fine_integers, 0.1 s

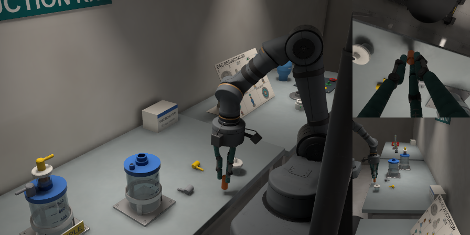R 308 -77 69, 2 0 -100, -85 53 -2, 19. Camera -172 782 740, 56 -71 -42, -79 -61 -2
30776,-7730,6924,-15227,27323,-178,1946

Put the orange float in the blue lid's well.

32721,-5570,10724,-14079,26899,-1186,1409
